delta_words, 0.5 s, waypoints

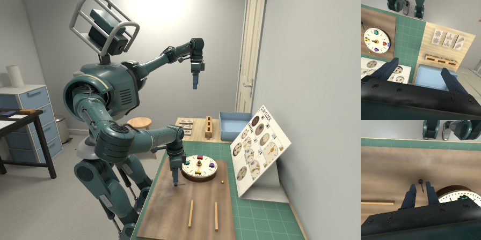R -28 565 717, 0 100 1, -13 -1 99, 26. L 82 262 1128, -1 100 0, 13 0 99, 110. Base. Camera 1420, 0 39 92, 100 1 0

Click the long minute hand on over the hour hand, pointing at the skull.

R right 1 down 32 tipaway 0 L right 0 B500500500
